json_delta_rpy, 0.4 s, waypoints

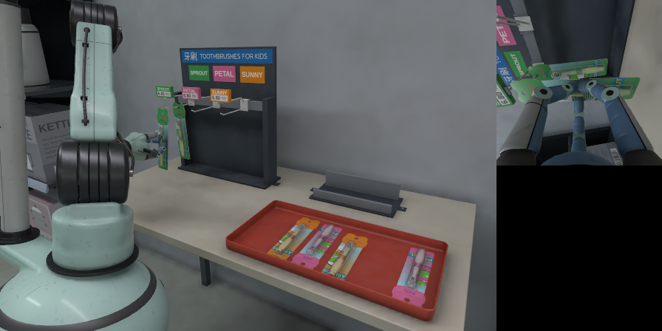R 401 300 170, 99 1 -13, -11 56 -82, 13, tips 0 -10 146, 7 2 146, -23 13 147. Base. Camera -379 -583 493, 78 53 -34, 55 -83 -3

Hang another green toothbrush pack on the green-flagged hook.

{"arm": {"position": {"x": 1.7, "y": 29.3, "z": 14.6}, "rotation": {"roll": -3.9, "pitch": -6.6, "yaw": -0.1}, "grip": 0.00, "thumb": {"thumb_x": 0.0, "thumb_y": 2.2, "thumb_z": -0.9}, "index": {"index_x": -5.9, "index_y": -1.9, "index_z": -3.0}, "middle": {"middle_x": 6.5, "middle_y": -3.1, "middle_z": -2.3}}, "base": {"forward": 0.1, "left": -0.1, "turn_left": 0.0}}
